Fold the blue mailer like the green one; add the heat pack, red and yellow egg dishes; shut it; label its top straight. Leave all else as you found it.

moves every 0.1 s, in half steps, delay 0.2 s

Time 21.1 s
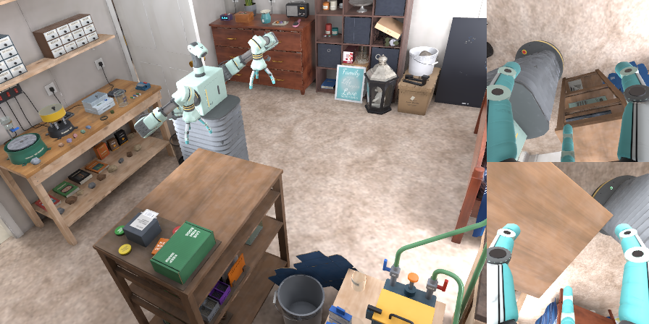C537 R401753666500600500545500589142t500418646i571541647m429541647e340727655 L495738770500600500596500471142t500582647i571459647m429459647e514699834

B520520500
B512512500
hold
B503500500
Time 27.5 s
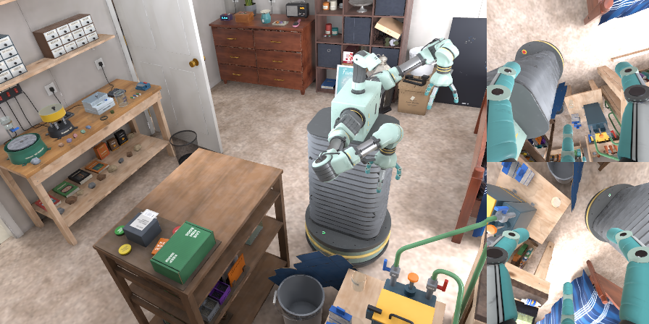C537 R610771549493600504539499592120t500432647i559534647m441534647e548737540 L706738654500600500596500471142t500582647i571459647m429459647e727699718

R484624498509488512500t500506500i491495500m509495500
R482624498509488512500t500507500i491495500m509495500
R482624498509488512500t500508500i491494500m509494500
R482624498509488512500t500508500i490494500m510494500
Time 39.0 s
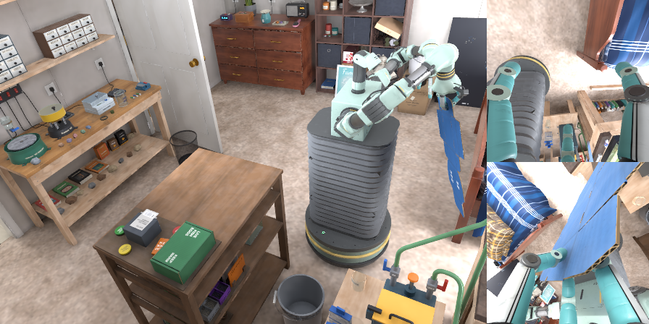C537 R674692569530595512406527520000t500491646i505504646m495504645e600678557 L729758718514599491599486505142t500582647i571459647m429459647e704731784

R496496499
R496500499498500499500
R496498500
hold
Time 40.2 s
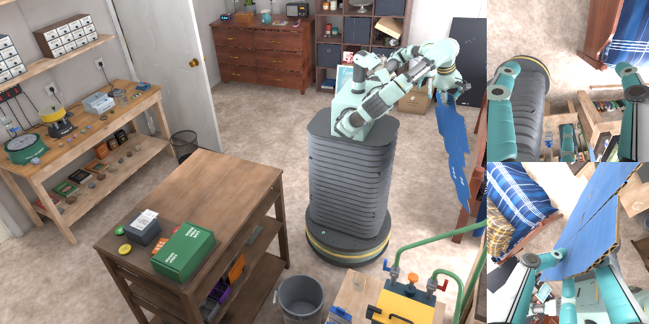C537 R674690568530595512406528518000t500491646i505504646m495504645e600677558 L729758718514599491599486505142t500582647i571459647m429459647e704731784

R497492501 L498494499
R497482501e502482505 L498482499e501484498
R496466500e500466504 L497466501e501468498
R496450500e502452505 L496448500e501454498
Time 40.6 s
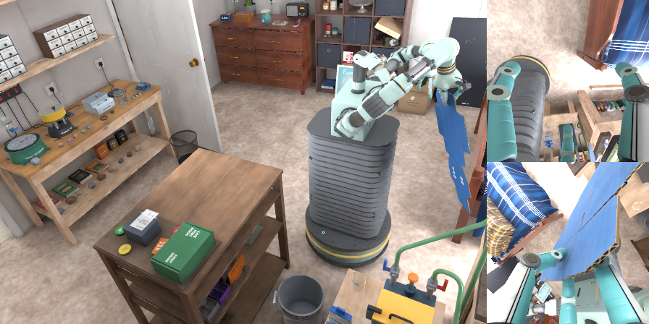C537 R674689569530595512406528518000t500491646i505504646m495504645e601677558 L729757718514599491599486505142t500582647i571459647m429459647e704731784

R496446500e507450505 L496444500e503450497
R496446499e507450505 L496446499e503450497
R498452499e506454502 L498452499e503454499
R498456499e504456500 L498456499e501456498
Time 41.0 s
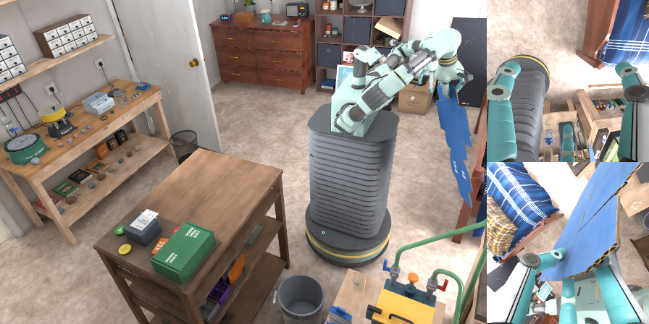C537 R674681569530595512406528518000t500491646i505504646m495504645e600669559 L729748718514598490599486505142t500582647i571459647m429459647e704724784

R496456500e503458497 L497456501e501456498
R496452499e504456500 L497452501e501454498
R496452500e504456500 L497452501e503454499
R496462500e502460494 L498460499e500458500
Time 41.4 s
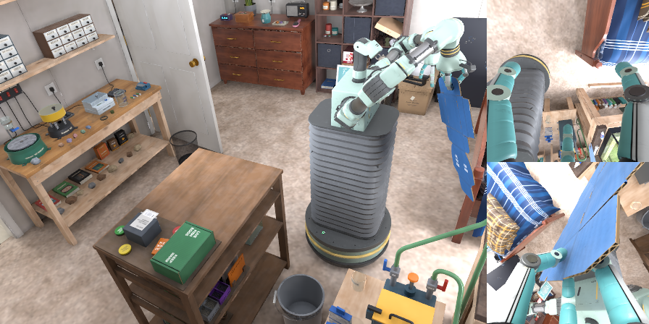C537 R674671569530595512406528518000t500491646i505504646m495504645e600658559 L729739718514599491599486505142t500582647i571459647m429459647e704713784

R496478500e500474489 L496476499e499470502
hold
L496498500
hold
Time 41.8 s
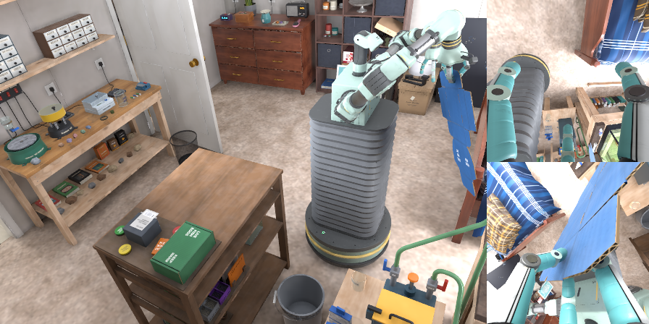C537 R674666569530595512406528518000t500491646i505504646m495504645e600653559 L729734718514599491599486505142t500582647i571459647m429459647e704708784

hold
hold
hold
B497500500
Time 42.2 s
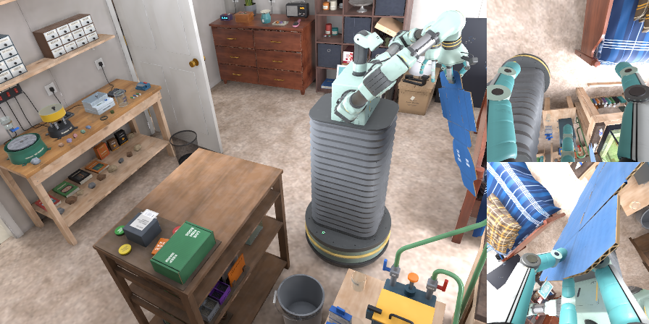C537 R674666569530595512406528518000t500491646i505504646m495504645e600653558 L729734718514599491599486505142t500582647i571459647m429459647e704708784

B492500500
L496496500 B487500500
B482500500
B477500500
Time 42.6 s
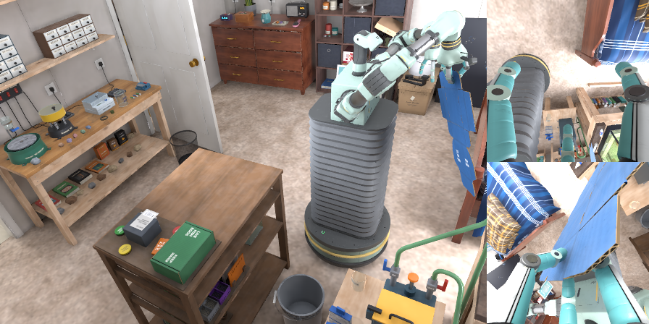C537 R672667570530595512406528518000t500491646i505504646m495504645e597653560 L727734719514599491599486505142t500582647i571459647m429459647e701708786

B473500500
B469500500
B464500500
B460500500
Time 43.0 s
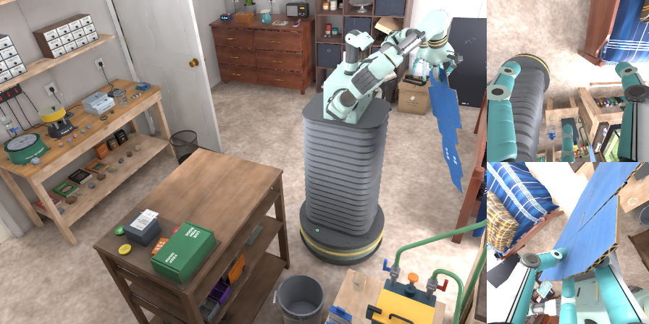C537 R662666576530595512406528518000t500491646i505504646m495504645e588653566 L717734726514599491599486505142t500582647i571459647m429459647e692708792

B456500500
B453500499
B449500499
B445500500
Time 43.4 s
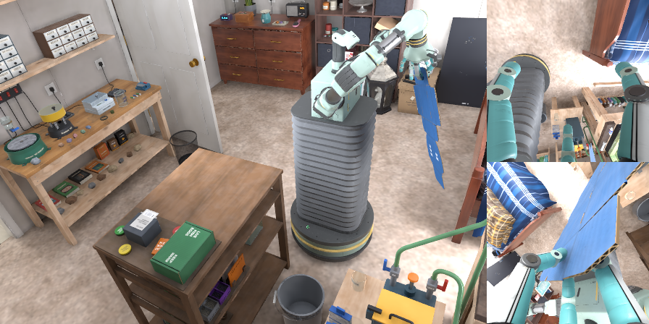C537 R646666586530595512406528518000t500491646i505504646m495504645e572653575 L701734735514599491599486505142t500582647i571459647m429459647e676708801

B441500500
B439500500
B436500500
B434500500
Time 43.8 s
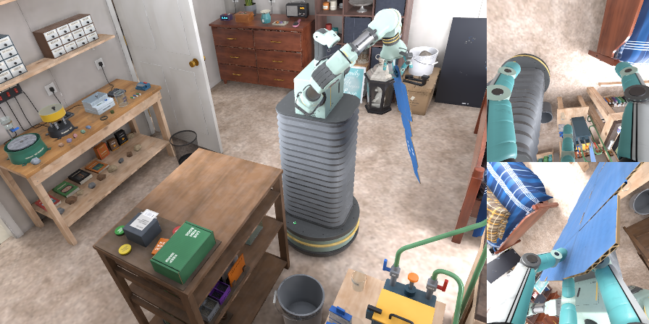C537 R625666599530595512406528518000t500491646i505504646m495504645e551653588 L680734748514599491599486505142t500582647i571459647m429459647e655708814

B431500499
B429500499
B428500500
B427500500
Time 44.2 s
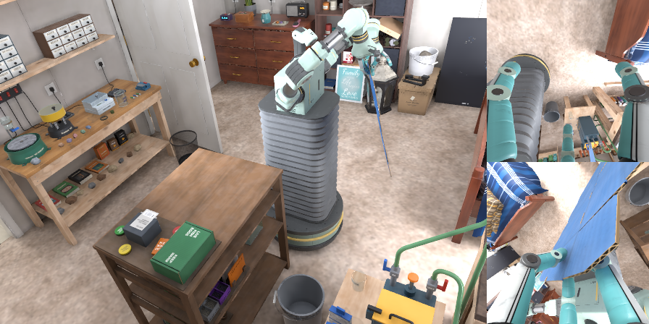C537 R600666614530595512406528518000t500491646i505504646m495504645e526653604 L655734763514599491599486504142t500582647i571459647m429459647e631707829

B425500500
B424500500
B424500500
B424500499
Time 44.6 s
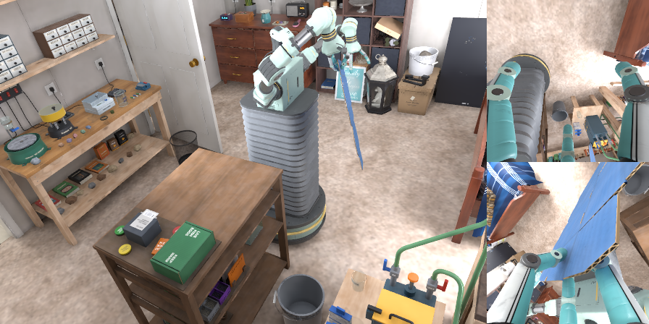C537 R573666631530595512406528518000t500491646i505504646m495504645e499653621 L628734780514599491599486504142t500582647i571459647m429459647e604707846

B423500499
B424500500
B425500500
B426500500
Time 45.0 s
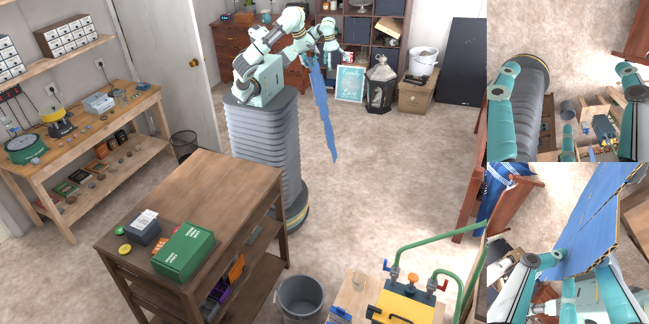C537 R545666648530595512406528518000t500491646i505504646m495504645e471653638 L600734797514599491599486504142t500582647i571459647m429459647e576707863

B427500500
B428500500
B430500499
B433500499
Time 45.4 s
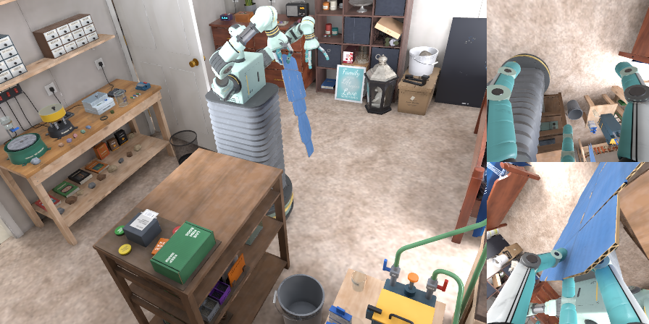C537 R521666663530595512406528518000t500491646i505504646m495504645e451653650 L577734812514599490599486504142t500582647i571459647m429459647e556707876

B435500500
B438500500
B441500500
B444500500
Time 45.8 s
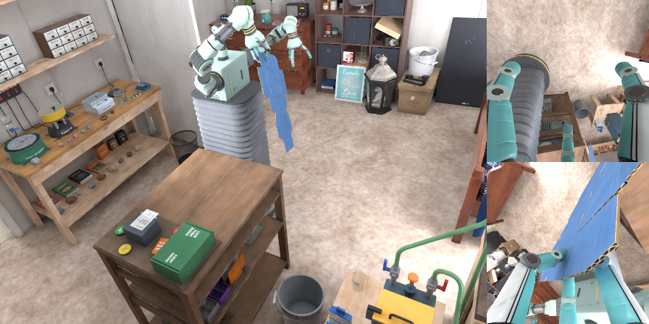C537 R494666680530595511406528518000t500491646i505504646m495504645e420653670 L550734829514599490599486504142t500582647i571459647m429459647e526707895

B447500500
B450500499
B454500499
B458500500
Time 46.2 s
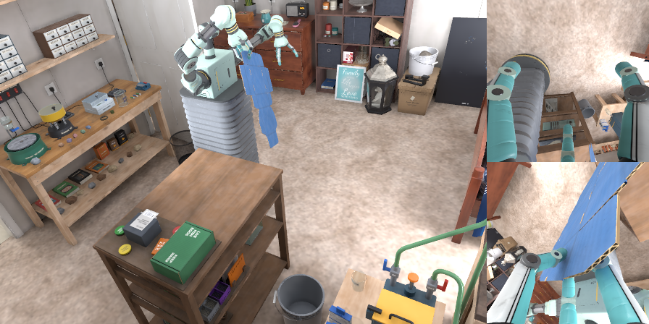C537 R477666690530595511406528518000t500491646i505504646m495504645e405653679 L532734839514599490599486504142t500582647i571459647m429459647e511707904

B463500500
B467500500
B471500500
B476500500
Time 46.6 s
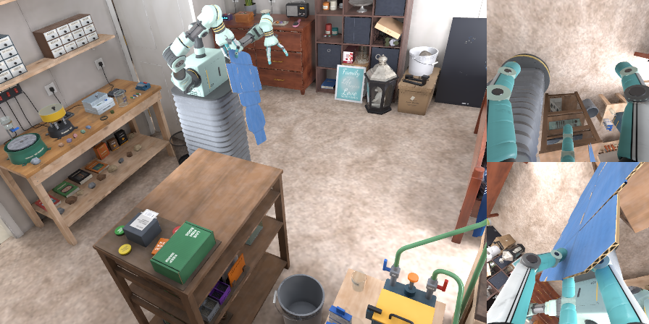C537 R460666701530595511406528518000t500491646i505504646m495504645e387653690 L516734849514598490599486504142t500582647i571459647m429459647e493707915

B481500500
B485500500
B490500500
B495500500
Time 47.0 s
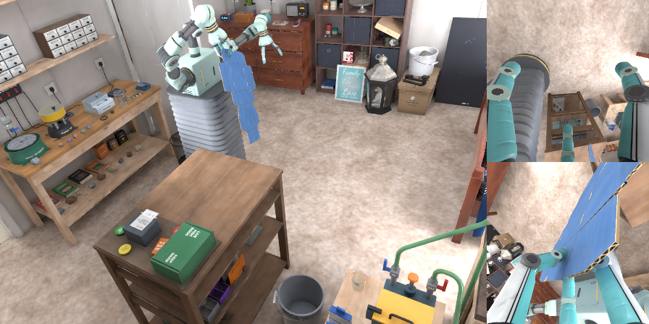C537 R453666705530595511406528518000t500491646i505504646m495504645e381653694 L509734854514599490599486504142t500582647i571459647m429459647e486707919

B497499500
B494495500
B489489500
B483482500
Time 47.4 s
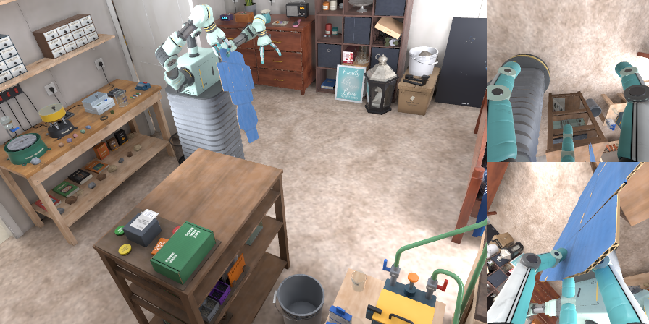C537 R452666706530595511406528518000t500491646i505504646m495504645e378653696 L508734855514599490599486504142t500582647i571459647m429459647e484707921

B477476500
R484496496 B471470500
B466465500
B462461500
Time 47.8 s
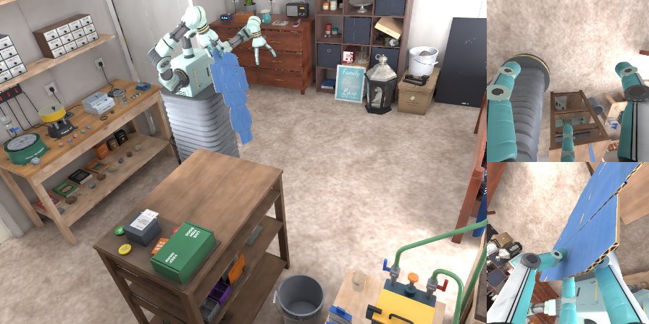C537 R440666703530595511406528518000t500491646i505504646m495504645e367653693 L496734852514599490599486504142t500582647i571459647m429459647e474707919

B458458500
B455455500
B453452501
B451450501
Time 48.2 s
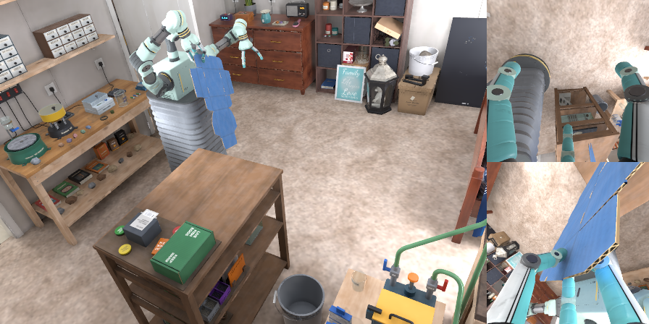C537 R417666697530595511406528518000t500491646i505504646m495504645e346653688 L473734846514599491599486504142t500582647i571459647m429459647e452707913

B450449500
B450449500
B451449500
B452450500
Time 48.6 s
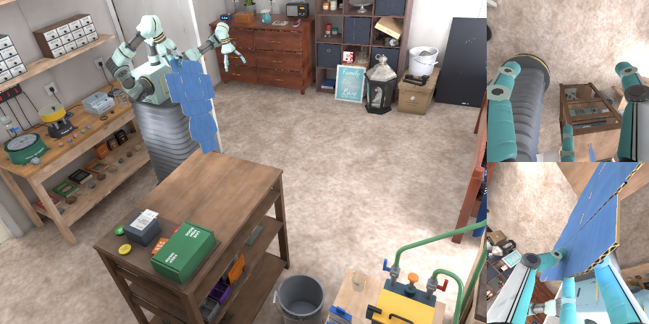C537 R387666691530595511406528518000t500491646i505504646m495504645e317653681 L443734840514599490599486504142t500582647i571459647m429459647e423707907

B454453500
B457456500
B460459500
B464463500
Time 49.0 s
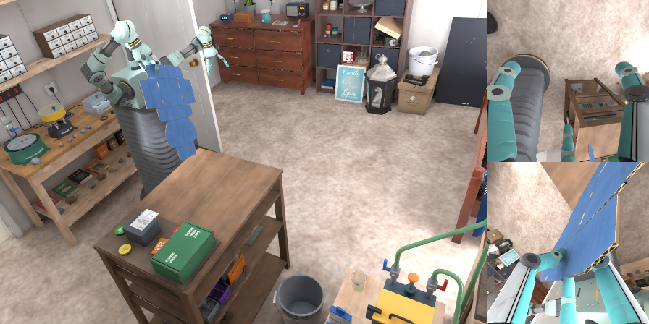C537 R359666683530595512406528518000t500491646i505504646m495504645e289653674 L415734832514599491599486504142t500582647i571459647m429459647e394707900

B469468501
B474474501
B479479500
B485485500
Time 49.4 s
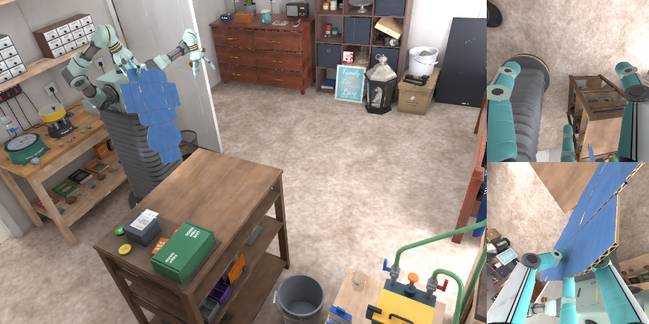C537 R337666678530595512406528518000t500491646i505504646m495504645e264653668 L392734827515598491599486504142t500582647i571459647m429459647e369707894

B491491500
hold
hold
hold
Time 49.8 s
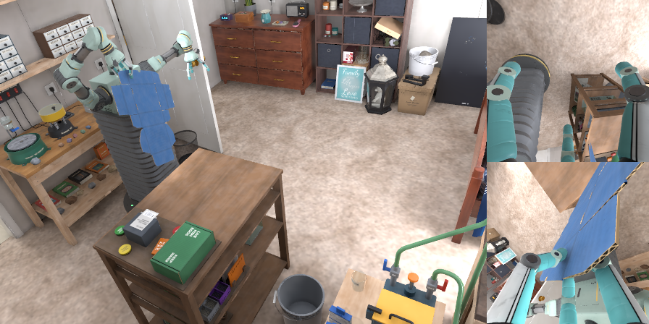C537 R331666676530595512406528518000t500491646i505504646m495504645e258653667 L386734826515598491599486504142t500582647i571459647m429459647e363707892

hold
hold
hold
hold
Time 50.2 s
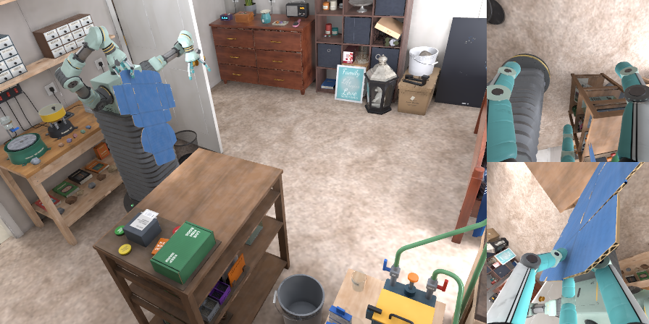C537 R332666677530595511406528518000t500491646i505504646m495504645e258653667 L387734826514599490599486504142t500582647i571459647m429459647e363707892

hold
hold
hold
hold
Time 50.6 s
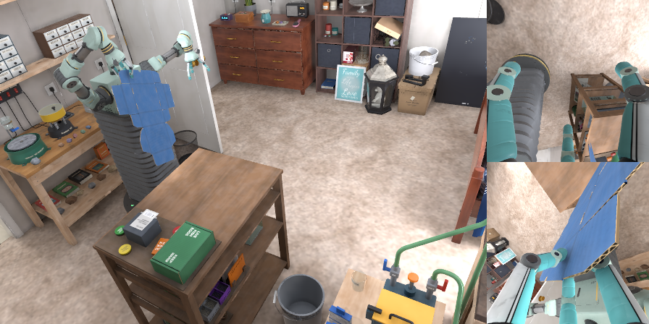C537 R331666677530595512406528518000t500491646i505504646m495504645e257653667 L387734826514599491599486504142t500582647i571459647m429459647e363707892

R499500491498500493500
R501504479499500485500
R507510464498500476500
R511512457498498471500
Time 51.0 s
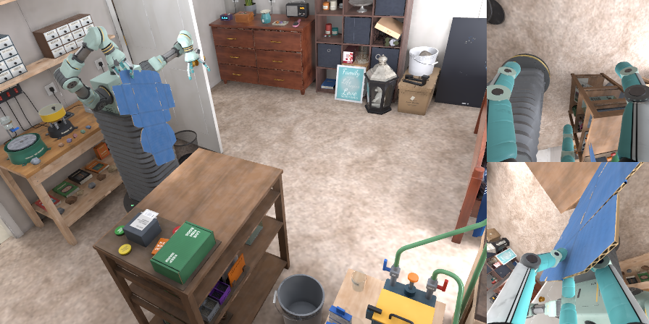C537 R332666676532594511406530518000t500491646i505504646m495504645e257653666 L387734826514599490599486504142t500582647i571459647m429459647e363707892

R514514452497498469500
R515512454495498466500
R515512454495500466500
R514512456495500466500
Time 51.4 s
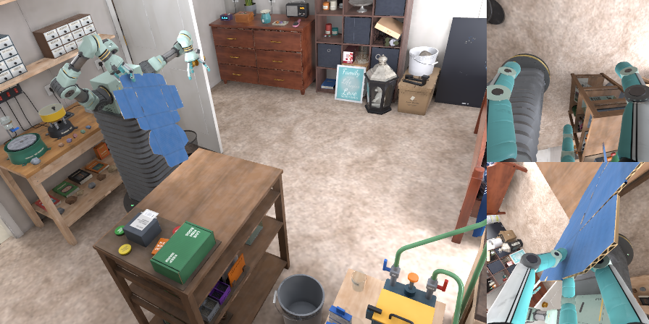C537 R335669668548587510413547516000t500491646i505504646m495504645e253661659 L387734826514599491599486504142t500582647i571459647m429459647e363707892

R512512455497500469500
R512512455497498469500
R515514454495500468500
R514514456495500468500
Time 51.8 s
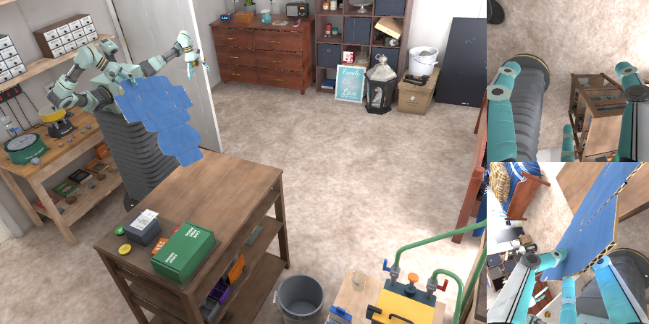C537 R339672658567574508426566514000t500491646i505504646m495504645e246674650 L387734826514599491599486504142t500582647i571459647m429459647e363707892

R512512462496500471500
R508508471498500478500
R504502482499500487500
R500498494498500493500
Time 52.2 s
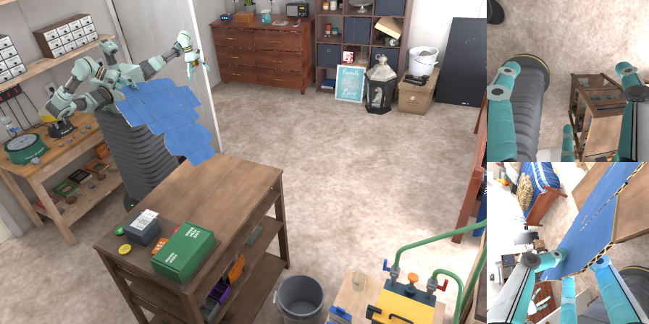C537 R343674650579560506439579512000t500491646i505504646m495504645e242683646 L387734826514599491599486504142t500582647i571459647m429459647e363707892

R499496502
hold
hold
R496502500 L497502501
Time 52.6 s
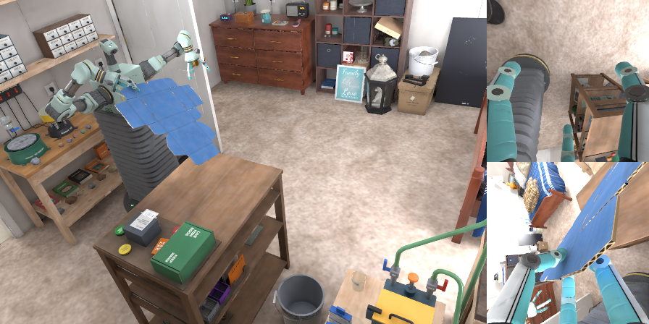C537 R343674650581558505441580512000t500491646i505505646m495504645e241685646 L387734826514599491599486504142t500582647i571459647m429459647e363707892

R496514500e502516501 L497514501e503516499
R496532500e502534501 L497532501e503534497
R497548501e504550500 L497548501e503548499
R497554501e501554498 L498556499e500552500
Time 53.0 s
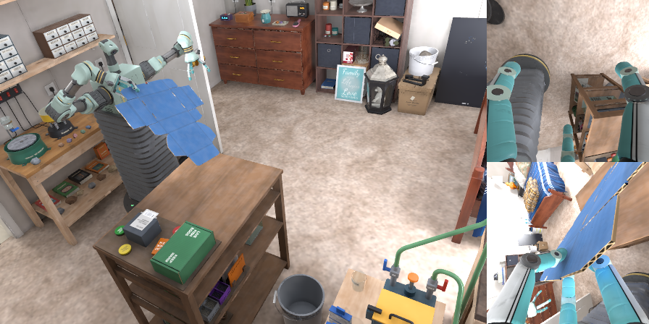C537 R343678650581559505441580512000t500491646i505504646m495504645e241687646 L387737826514599491599486504142t500582647i571459647m429459647e362710892

R497554501e501554498 L498554499e500550500
R497552501e503552499 L497552501e501550498
R497544501e506548500 L497544501e503548497
R497532501e508540503 L497534501e506544496
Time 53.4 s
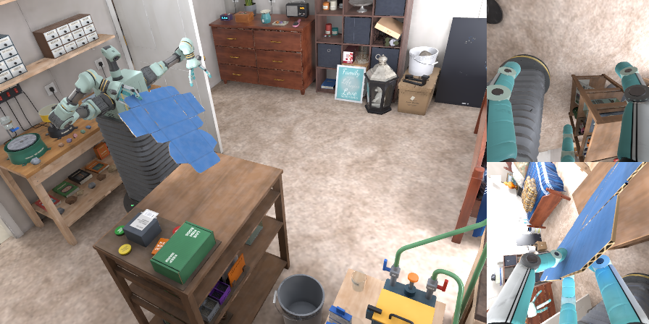C537 R343689650581558505441580512000t500491646i505505646m495504645e240698645 L387748826514599491599486504142t500582647i571459647m429459647e362720893

R497516501e508524503
hold
hold
hold
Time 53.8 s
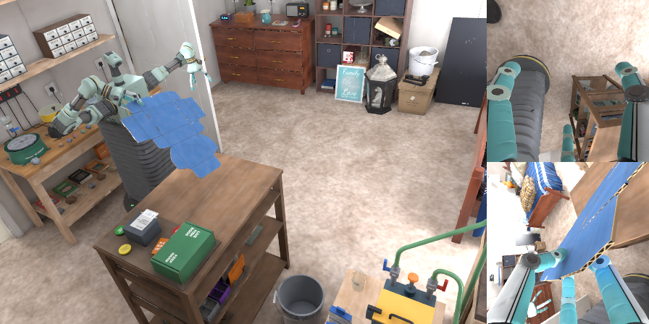C537 R343693650581559506441580512000t500491646i505505646m495504645e241703646 L387753826514599491599486504142t500582647i571459647m429459647e363726892

hold
hold
R497520501500500496500
R496544500498500493500
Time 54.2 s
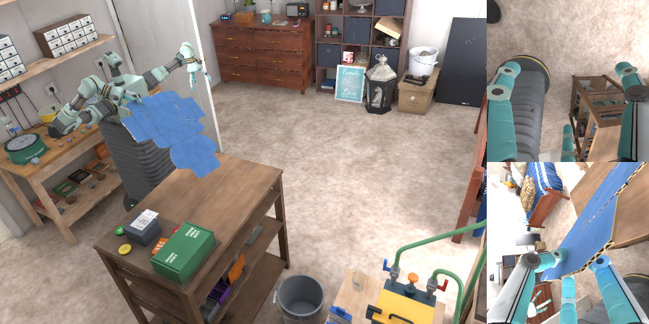C537 R343693650581558505441580512000t500491646i505505646m495504645e241703646 L387752826514599491599486504142t500582647i571459647m429459647e363726892

R493572502500500489500
R493588502499500487500
R493598502499498485500 L497498501
R493598502499498485500
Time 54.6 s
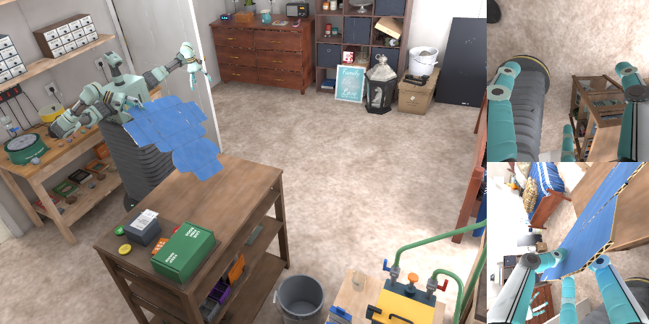C537 R343705650584554505446583512000t500491646i505505646m495504645e235712643 L387753826514599491599486504142t500582647i571459647m429459647e363726892

R493598502499500485500
R493598502499500485500
R495598502499500487500
R493598502497500486500
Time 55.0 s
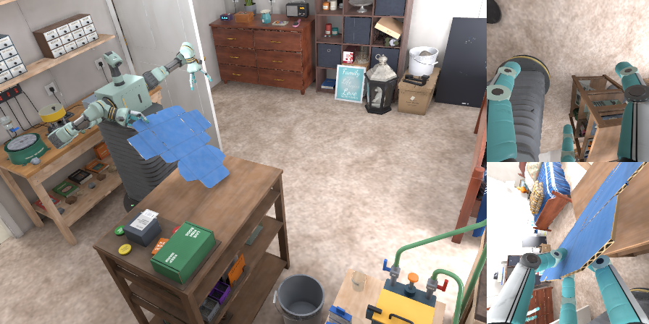C537 R342722650588547505453588511000t500491646i505505646m495504645e228722642 L387753826514599491599486504142t500582647i571459647m429459647e363726892

R492596504499500487500
R490592503500500487500
R486586503502500490500
R482580504503500492500
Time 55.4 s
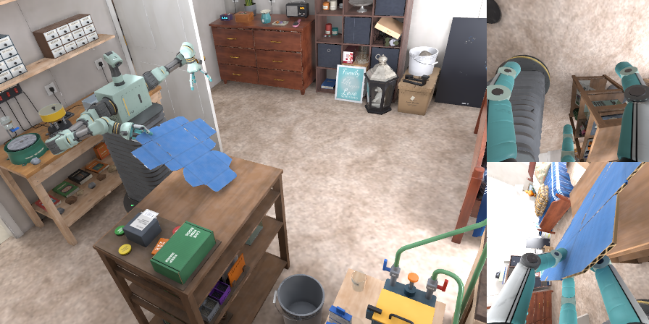C537 R342741650592539504460591510000t500491646i505504646m495504645e219731644 L387753826514599491599486504142t500582647i571459647m429459647e363726892

R479578505503502492500
R479574505505502493500
R478576502504502495500
R480574501504502495500
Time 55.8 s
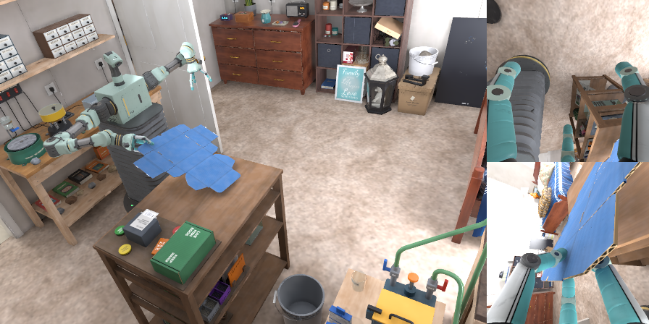C537 R338758650594534504466593512000t500491646i505504646m495504645e212737646 L387753826514599491599486504142t500582647i571459647m429459647e363726892

R482570502504502495500
R484562503504500495500
R489548502503500497500
R492534504
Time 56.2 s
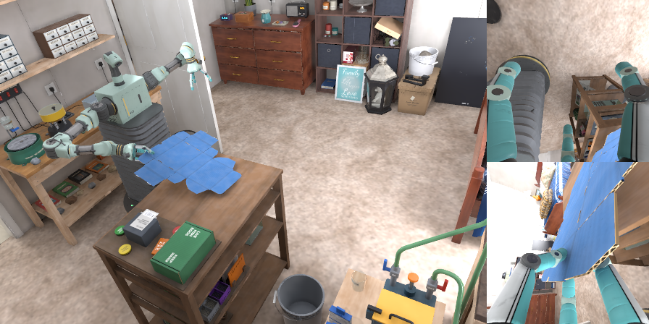C537 R335770651595531504469594515000t500491646i505504646m495505645e210739647 L387753826514599491599486504142t500582647i571459647m429459647e363726892

R496524505503500499500
R496520505
R497522503501500498500
R495522502501500498500
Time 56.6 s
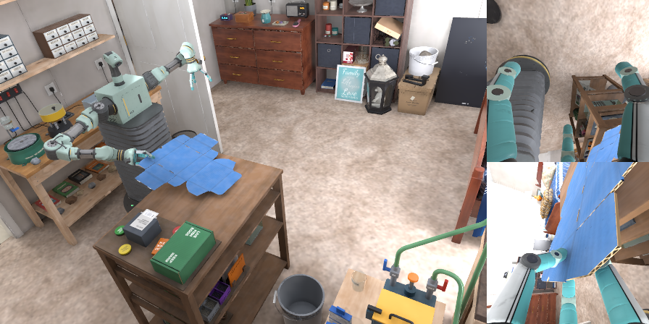C537 R334777651595529505470594516000t500491646i505504646m495505645e209742647 L387753826514599491599486504142t500582647i571459647m429459647e363726892

R495524502503500497500
R493526502
R490530503503502497500
R490532503
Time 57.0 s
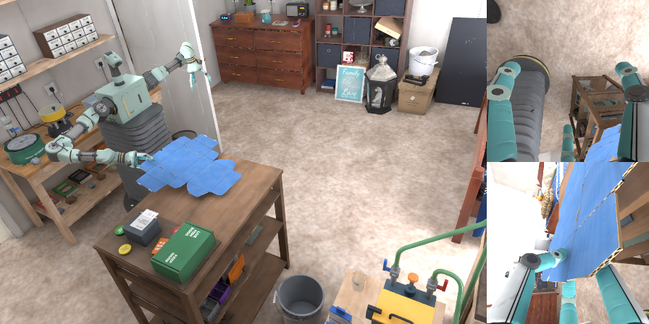C537 R334781651596528505471594517000t500491646i505504646m495505645e209745648 L387753826514599491599486504142t500582647i571459647m429459647e363726892

R490536503501502496500
R491540501501500496500
R491542501503500497500
R493538502503500497500
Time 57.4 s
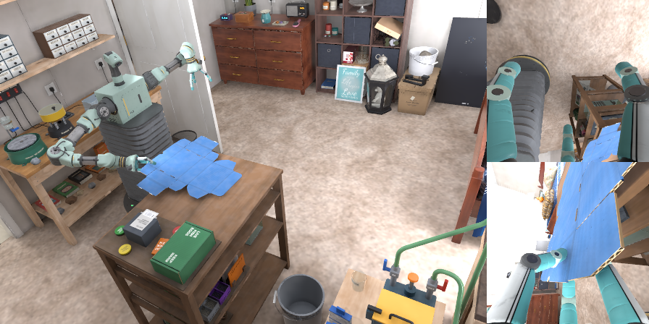C537 R332788651596526505473595518000t500491646i505504646m495505645e208752649 L387753826514599491599486504142t500582647i571459647m429459647e363726892

R495534502503500497500
R496532500501500496500
R496528500501500496500
R497522501
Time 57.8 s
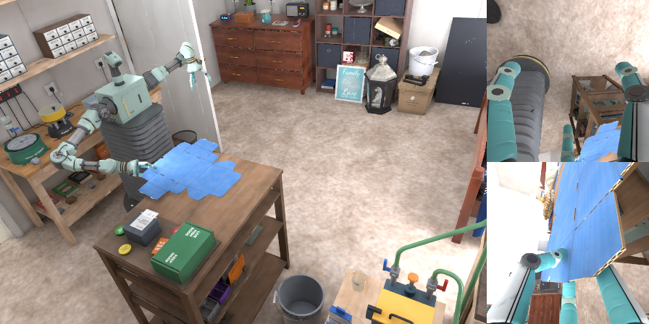C537 R332796651597524505475595520000t500492646i505504646m495505645e207760652 L387753826514599491599486504142t500582647i571459647m429459647e363726892

R497514501503502499500
hold
hold
hold
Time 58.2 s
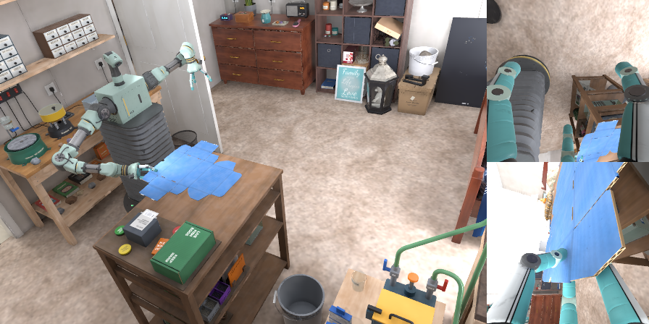C537 R331800651597522505477595521000t500492646i506504646m496506645e207765653 L387753826514599491599486504142t500582647i571459647m429459647e363726892

hold
hold
R499496504
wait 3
R497500501t500517490i478487483m520486484
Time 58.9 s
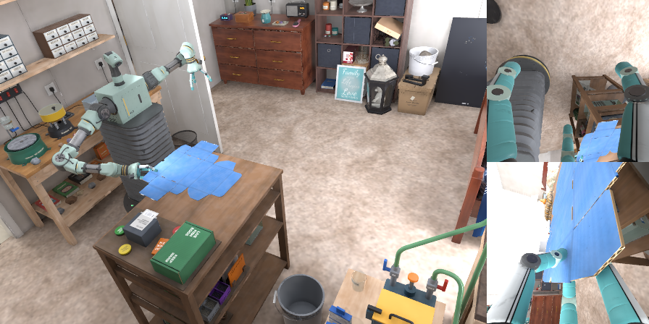C537 R331800651597522505477595522000t500492646i506504646m496506645e207766654 L387753826514599491599486504142t500582647i571459647m429459647e363726892

R497502501t500507497i491495495m508494495
R497504501t500499500i501500500m499500500
R497506501t500498500i501501500m498501500
R497508501t500497499i502501499m497501499
R497508501t500497499i503501499m497501499
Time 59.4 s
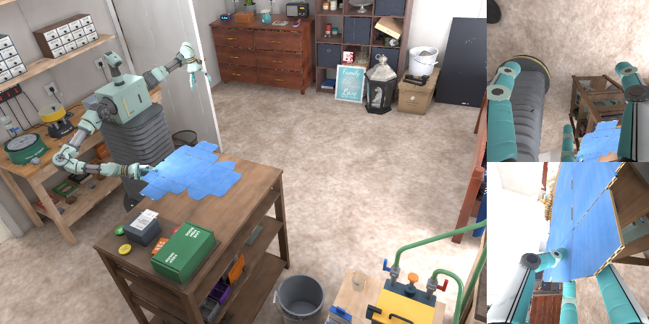C537 R331800651597522505477595522003t500490646i507505647m495507646e207767654 L387753826514599491599486504142t500582647i571459647m429459647e363726892

R497508501t500488500i511506499m488504500
R497506501t500477500i518510500m479509501
R497506503t500472500i523513500m475512501
R494504504t500473500i525514501m475513501
